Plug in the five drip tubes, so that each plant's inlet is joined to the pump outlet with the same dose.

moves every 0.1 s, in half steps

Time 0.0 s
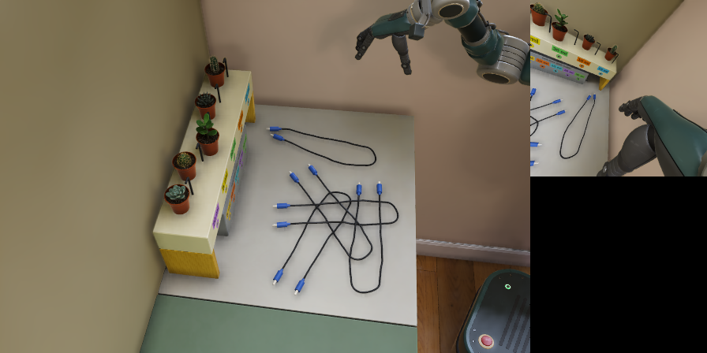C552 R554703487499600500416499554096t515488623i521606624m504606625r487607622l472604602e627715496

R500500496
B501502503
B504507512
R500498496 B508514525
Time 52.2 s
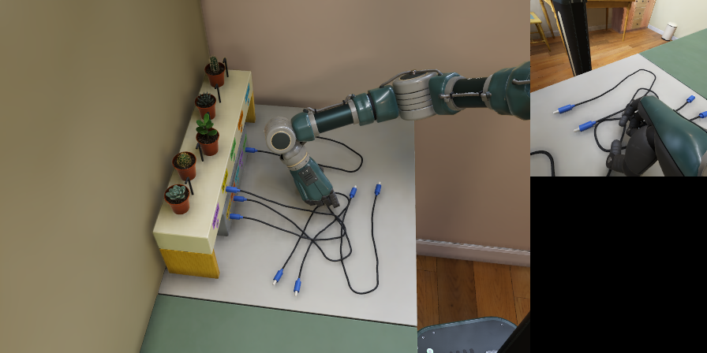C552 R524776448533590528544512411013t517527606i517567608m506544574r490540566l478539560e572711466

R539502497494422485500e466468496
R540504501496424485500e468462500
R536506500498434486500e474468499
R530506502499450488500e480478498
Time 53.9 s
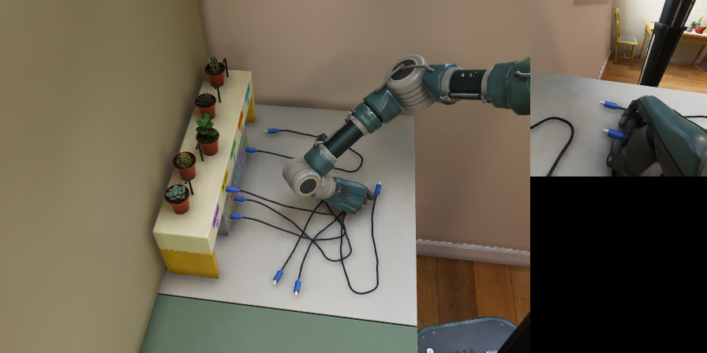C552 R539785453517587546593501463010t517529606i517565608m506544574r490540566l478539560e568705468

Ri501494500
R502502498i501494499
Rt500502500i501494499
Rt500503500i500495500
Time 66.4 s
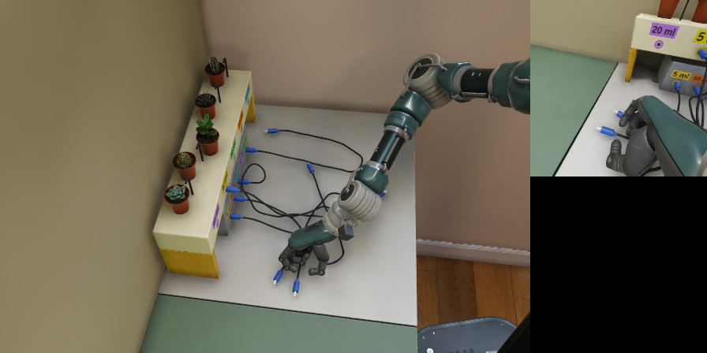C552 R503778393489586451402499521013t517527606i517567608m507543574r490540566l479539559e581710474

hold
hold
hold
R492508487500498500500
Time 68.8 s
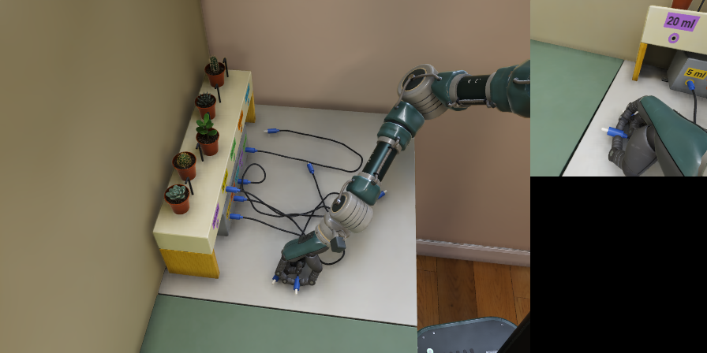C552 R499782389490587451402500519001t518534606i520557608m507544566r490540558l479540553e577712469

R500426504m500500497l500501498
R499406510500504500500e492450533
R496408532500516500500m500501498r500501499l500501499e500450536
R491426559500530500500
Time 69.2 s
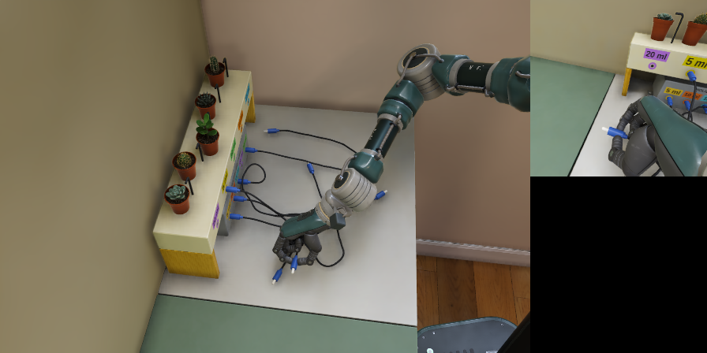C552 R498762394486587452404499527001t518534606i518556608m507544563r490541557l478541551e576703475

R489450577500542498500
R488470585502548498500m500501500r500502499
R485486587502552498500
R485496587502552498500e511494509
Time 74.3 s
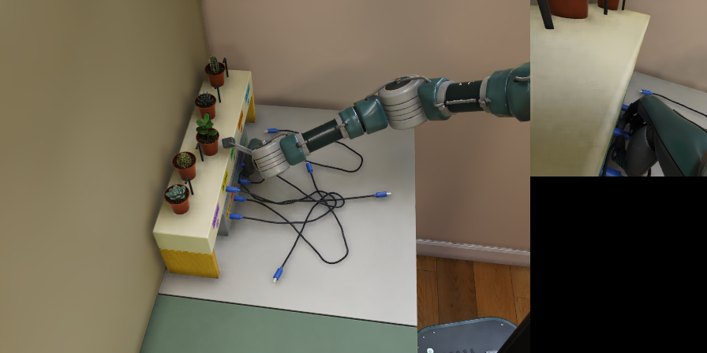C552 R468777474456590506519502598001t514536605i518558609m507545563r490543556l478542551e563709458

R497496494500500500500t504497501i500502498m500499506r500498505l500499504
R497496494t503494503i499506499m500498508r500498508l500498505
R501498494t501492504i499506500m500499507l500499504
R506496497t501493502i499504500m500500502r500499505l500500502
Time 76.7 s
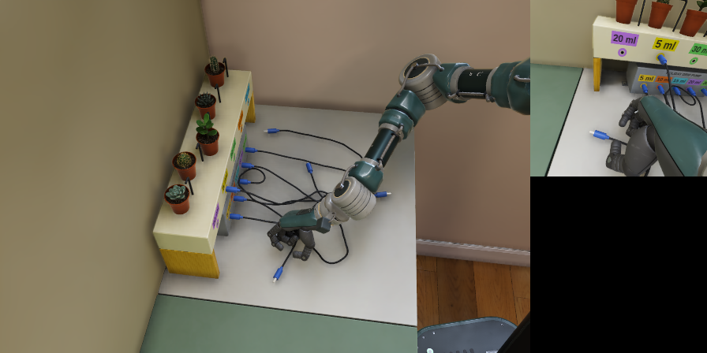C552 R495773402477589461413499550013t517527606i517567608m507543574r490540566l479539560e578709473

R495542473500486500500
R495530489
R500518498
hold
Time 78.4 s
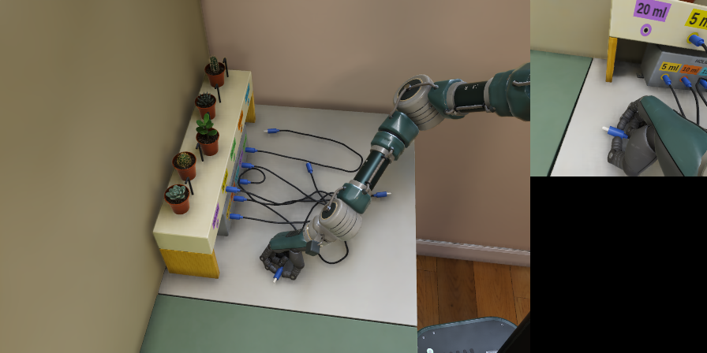C552 R489786398478589460412499547003t518532607i519559608m507543574r490540566l479539560e574715464

Rt500500499i500498499
Rt501503497i501496497m500500498r500500498l500500498
Rt501507496i502493495m500500497r500500497
Rt501508496i502492495m500500497l501500497
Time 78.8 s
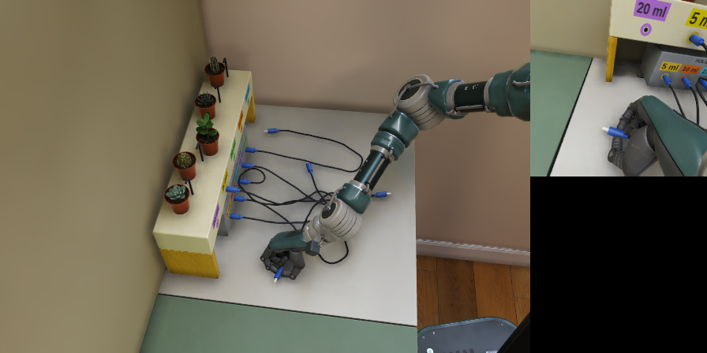C552 R489786398478589460412499547002t518533606i519557607m507543573r490540565l479539559e574715464

Rt500508497i501491496m500500497r500500497
Rm500500497r500500497l501501498
R502496498t500507498i500492497m500500497r500500497l500500498
R502490498t501507497m500500497r500500497l500500498
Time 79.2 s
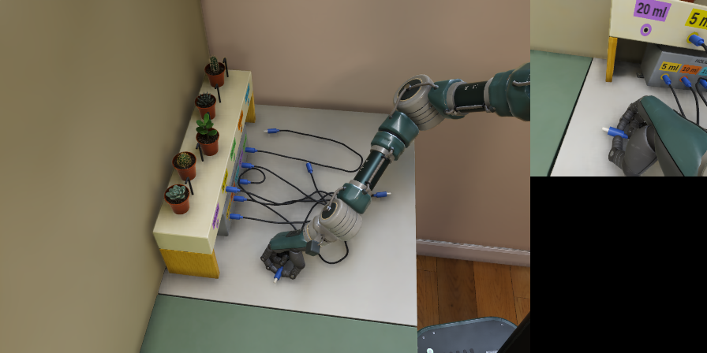C552 R489786398478589460412499547001t518534606i518557608m507543569r490540562l479540556e574715464

R502478500i502492496m500500497r500500497l500500498
R500456500m500500497l500501498e494478515
R500436500500502502500r500501497l500501498e490470519
R496416500500512500500m500501498l500501498
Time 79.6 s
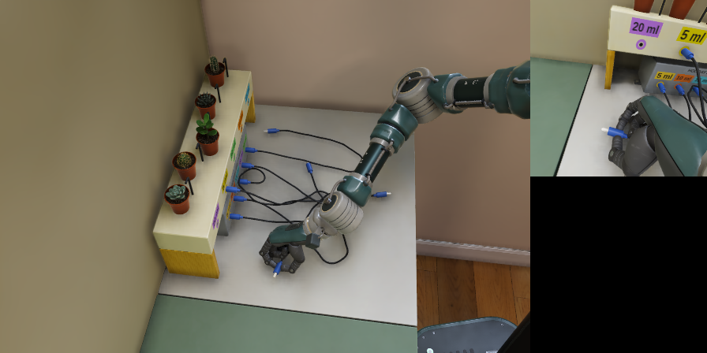C552 R489777398477589460412499547001t518534606i520557608m507543565r490540558l479541553e573711467

R493408505502524498500
R485424510502542498500r499501499l500501499
R478450515502558498500t501508496i501491495m500501499e470512462
R476466515502566498500r499502499e464518445
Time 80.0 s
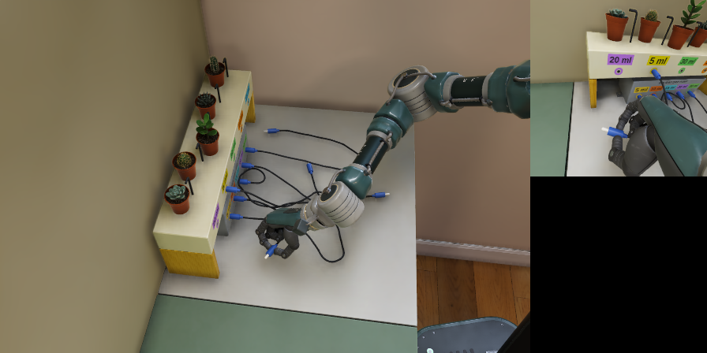C552 R486763400470589467425500566001t518534606i520557608m507544563r490541557l478542551e569710464

R474472515502568498500e462520435
R476476515502570498500e461518427
R476478515502570498500e459512422
R474476515502568498500e457504420
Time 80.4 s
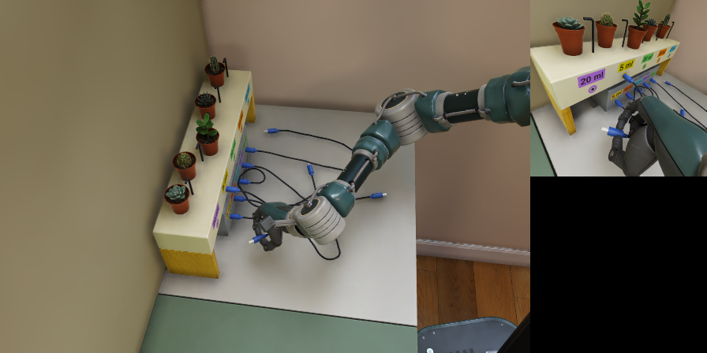C552 R479756405458590488473500596002t518534606i520557608m507545563r490543556l478542551e561714449

R474478515502566498500e457498420
R476482513500556498500e462492429
R476488511500544498500t501507496i500492495e469486440
R477494509500528498500t501504498i499495497
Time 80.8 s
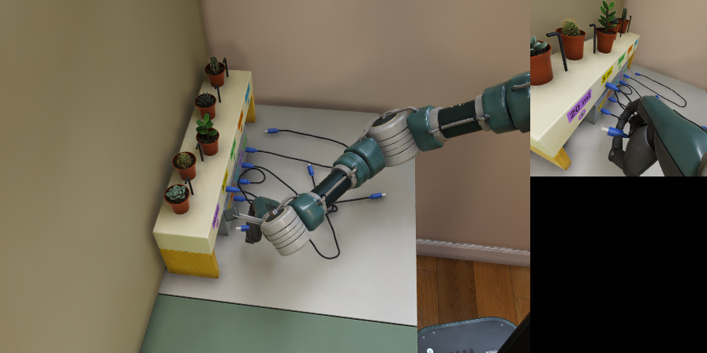C552 R474753409458591504510501599002t518534606i520557608m507545563r490543556l478542551e553712435

R479500506500514500500t501503498i500496497
R488502503
Rt501503499m500500501
R502498498502500500500
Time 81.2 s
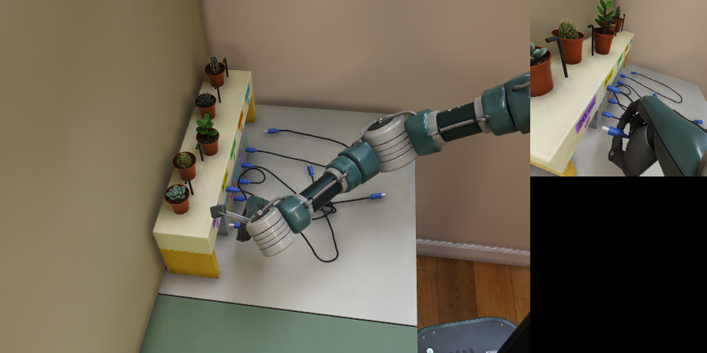C552 R470753410459591507520501598002t518534606i519557608m507545563r490543556l478542551e551711431

hold
hold
R490496501499500496500
R480496502497500492500
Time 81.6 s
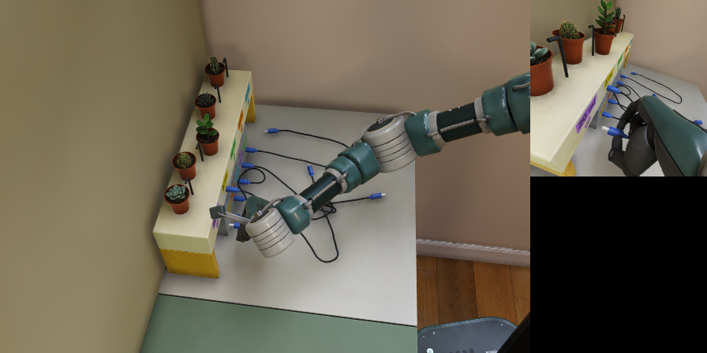C552 R470753410460591508520500598002t518534606i519557608m507545564r490543556l478542551e551710430

R476496501499500492500
R478496501
R483496504500502498500
R488498503
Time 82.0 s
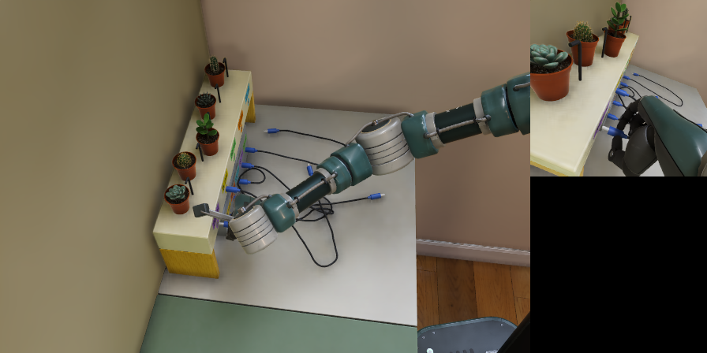C552 R465753411464593507520500598002t518534606i519557608m507545564r490543556l478542551e548707426

R490498501
R492498501
Rt501504498r500500501
Ri501494497
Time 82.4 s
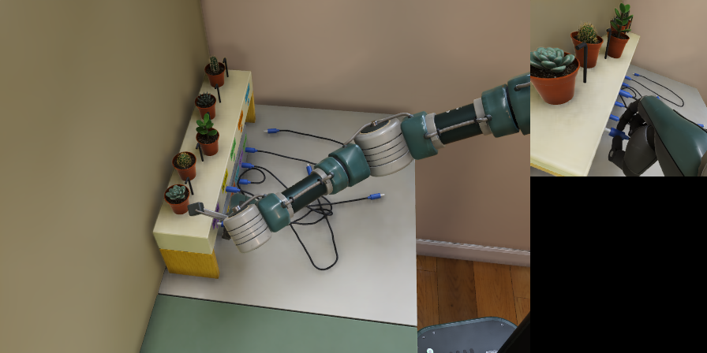C552 R463753412465593507521500598002t518534606i519557608m507545564r490543556l478542551e547706424

Rt501506497i501493496m500500499r500501500
Rt501507497i501492496
R500496498t502509495i502490494
R496494498500502502500t502514493i503486492
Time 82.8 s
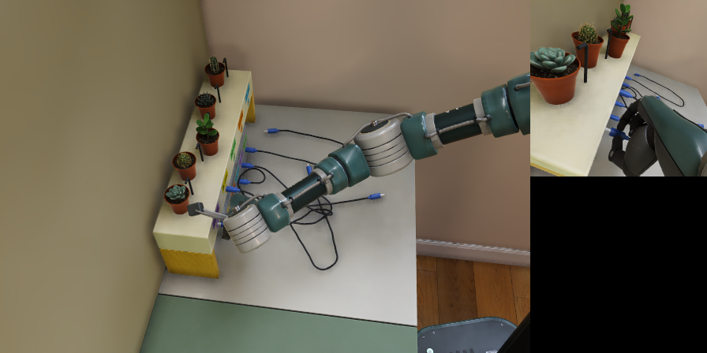C552 R463753412465593507521500598002t518534606i519557608m507545563r490543556l478542551e547706424

R492492499t502512493i502487492
R488494501500504502500t502514493i502486491
R486496500500506500500t503516491i503484489
R486494498500506500500i501483488
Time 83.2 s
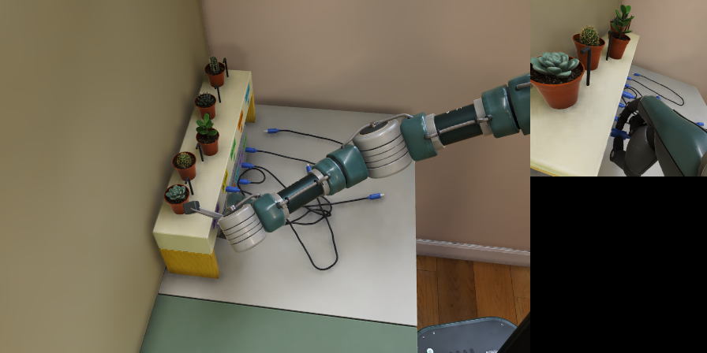C552 R461753412465593508524500597001t516534606i520557608m507545563r490544556l478542551e545704421

R484494500500504502500
R484494502500504502500t505516491
R486494502500504502500
R488494501
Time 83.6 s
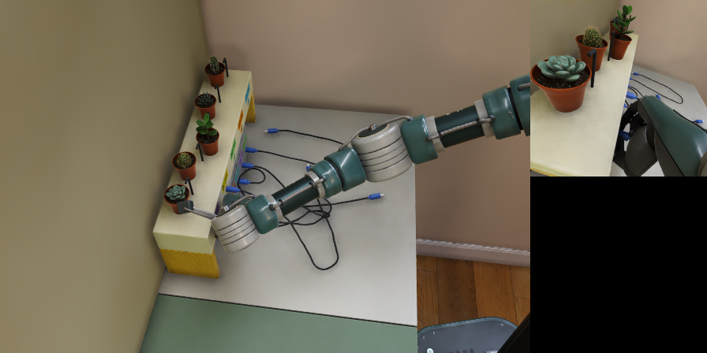C552 R459753412465593509527501596001t515535606i518557609m507545563r490544556l478542551e544702418

hold
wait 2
R494494499t503508496i502491494
R498496500t500499500i500499500
R500496500i500501500
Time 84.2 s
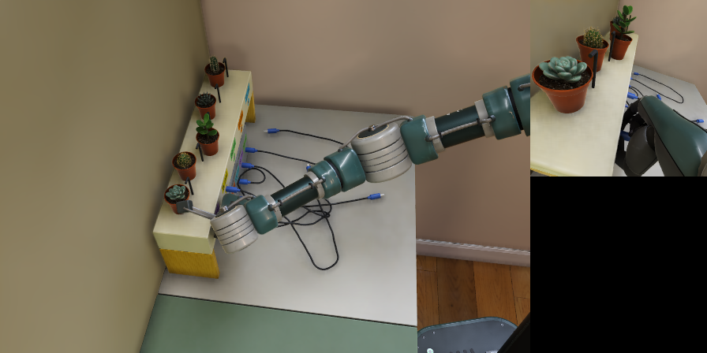C552 R458753412464593509527501596001t515535606i518558609m507545563r490544556l478542551e544702417

Rt500498500i500501500
R504498499t500497501i500502500
Rt500496501i500503500
R504500499t501492500i499510499m500499504r500498503l501498502
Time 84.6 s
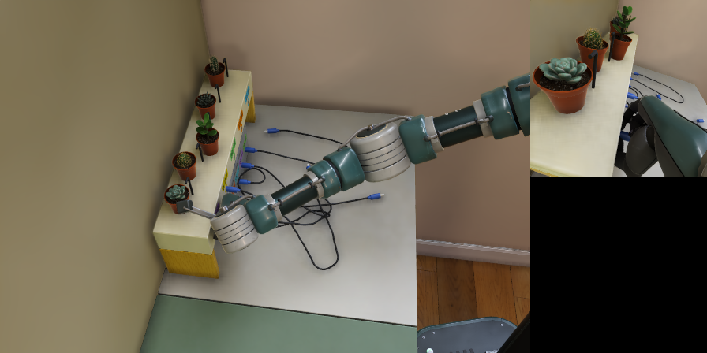C552 R458753412464593509527501596006t515532606i518560609m507545563r490544556l478542551e544702418

Rt502491501i499510499m500499506r500499504l500499503
Rt503492501i499506499m500500506r500498506l500498506
Rt503494501i499500500m499500506r500500504
Rt503496500i500498500m499500505r500500503l500500502
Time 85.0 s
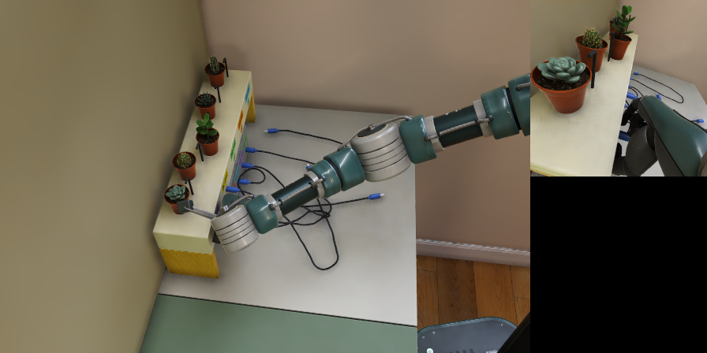C552 R458753412464593509527501596018t515523606i517569608m507544570r490541562l478539557e544702418

Rt503498500m500499504r500500502l501500502e499504490
Rt504499501r500500502e504512482
Rt504500501l501499502e507516477
Rt504500501m500500501r500499501e507514473
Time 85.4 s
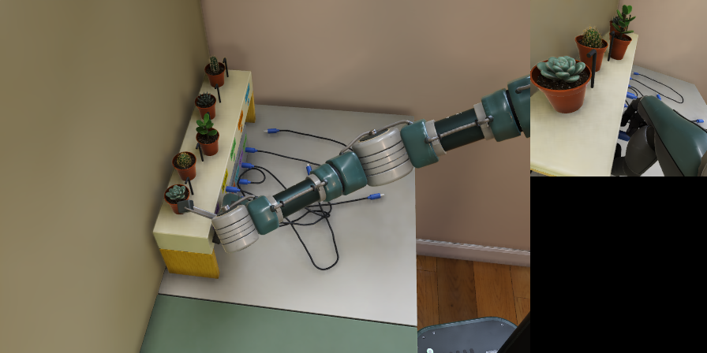C552 R459753412464593509527501596017t516523606i517567608m506543574r490542565l479539559e545705416

R500496498t504500500r500499501l500500501e508514471
Rt504500500e508512471
Rt504501500r500499501e505508474
hold
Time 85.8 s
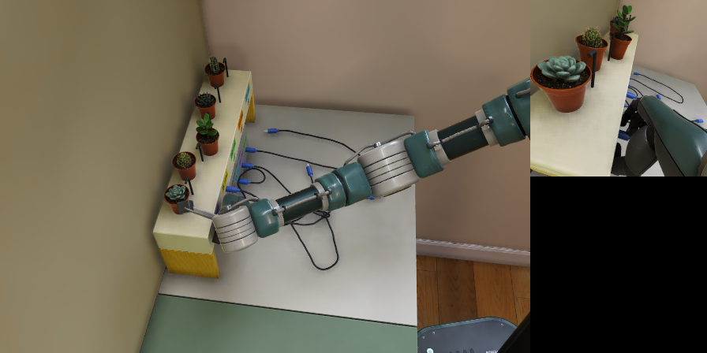C552 R459753412465593509526501596016t516524606i517567608m506543574r490541566l478539560e548709412

hold
Rt504500500
hold
Rt505501500
R506496501
R516490500
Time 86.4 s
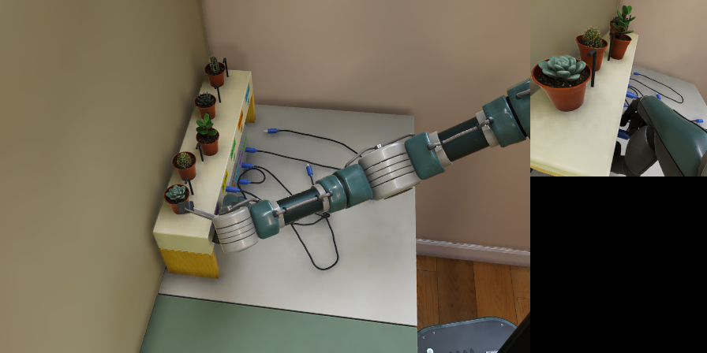C552 R459753412464593509526501597015t518525606i517567608m506543574r490540566l478539560e548709411

R532484500500502500500
R552478502500504500500t499500500
R564478508500508500500t497501500
R558488517500514500500t497501500
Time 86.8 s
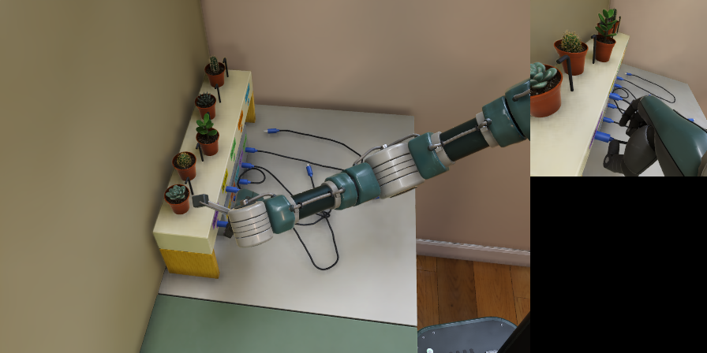C552 R468749413464593510529501596014t520525606i517567608m506543574r490540566l478539560e553717417

R548496522500518502500t498501500e526530503
R543500523502518502500e537542462
R549504530502522500500e546546439
R563512548502532500500e548542437
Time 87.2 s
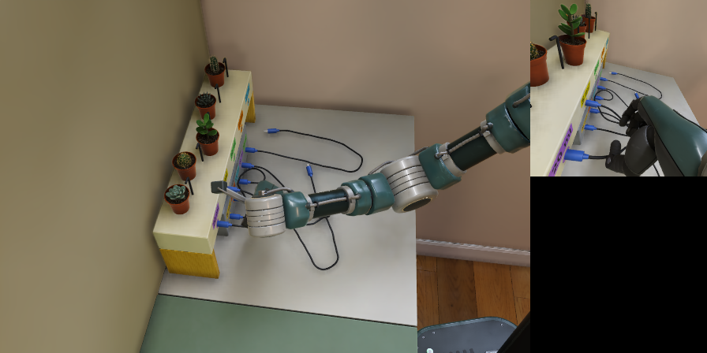C552 R478749419465592515542501591014t518526606i517567608m506543574r490540566l478539560e561725412

R573520565504542502500e547536447
R574528574504548502500e539526460
R569532575506550503500e525516475
R563536576506550503500e515510490
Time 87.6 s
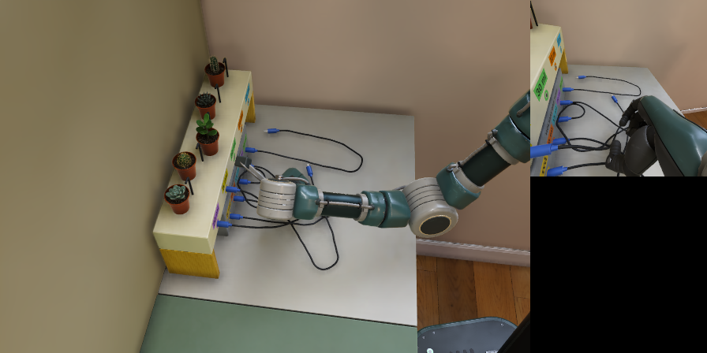C552 R493754435470592527569501572014t518526606i517567608m506543574r490540566l478539560e570732404

R557538578506548503500e506506501
R553542577504548500500e498500514
R547546576504548500500e491496523
R541550578506548503500e483490524
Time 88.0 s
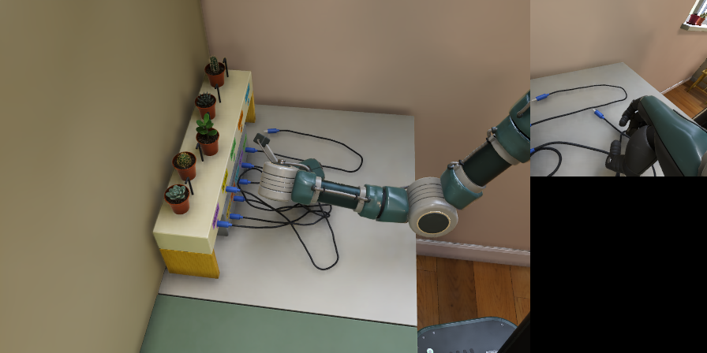C552 R505764452481590538590500543014t518526606i517567608m506543574r490540566l478539560e571732406

R535554575506544503500e476486529
R525552561504534500500
R514546546502524500500
R507536527500514500500
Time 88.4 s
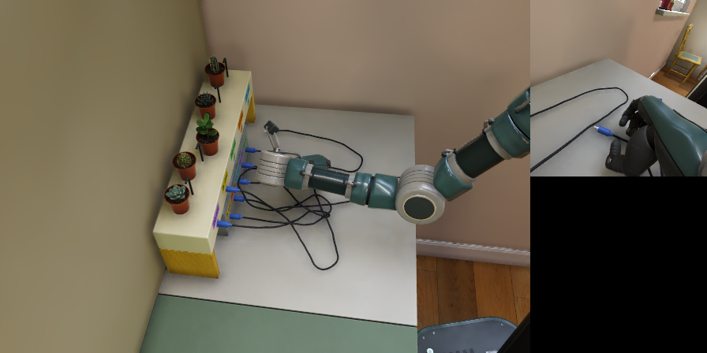C552 R510776466492589545598500518014t518526606i517567608m506543574r490540566l478539560e567730412

R501526510
R500512502
hold
hold
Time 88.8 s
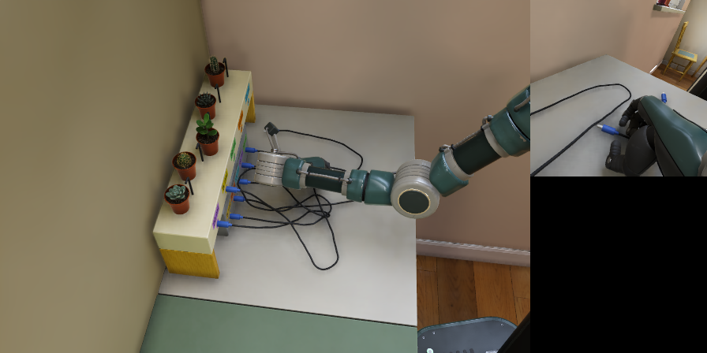C552 R510779468493589544599500516014t518526606i517567608m506543574r490540566l478539560e565728414

R511508511
R517520522500502500500
R515524522
R508522513t500503500i500497500
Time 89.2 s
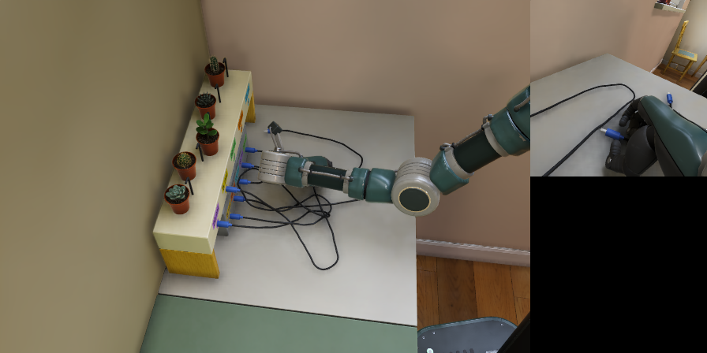C552 R512782471493589544599500515014t518526606i517567608m506543574r490540566l478539560e566729416

R505518505t500505500i501495500
R502512498i501495500
R502504498t500503500i501495500
R502500498i500495500
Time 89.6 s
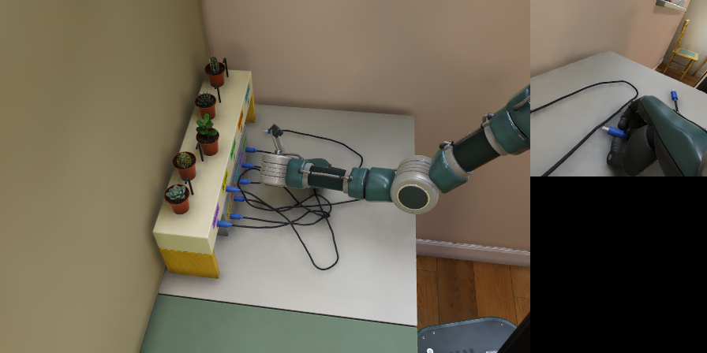C552 R512786472493589544599500515007t518531606i518562608m506543574r490540566l478539560e566729417

Rt500502500i500495500
Rt500502500i500495500
Rt500503500i500499500
Rt500502498i500497498m500500499r500500499
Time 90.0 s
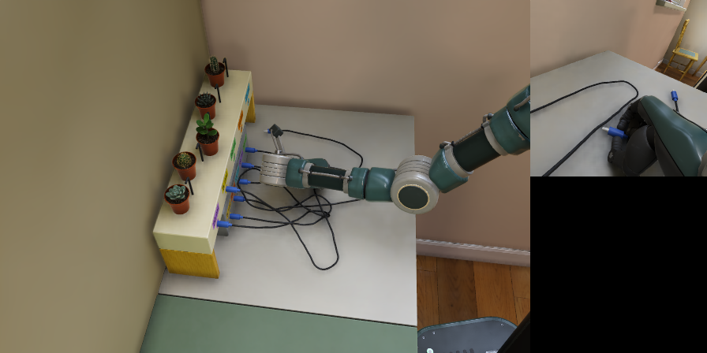C552 R512786472493589544599500515003t518533607i518558609m506543574r490540566l478539560e566729417

Rt500505497i501494496m500500497r500500497l501500497
Rt501508495i502491494
Ri502492495m500500497r500500497
Rt501508497i502491496m500500497r500500497l501500497
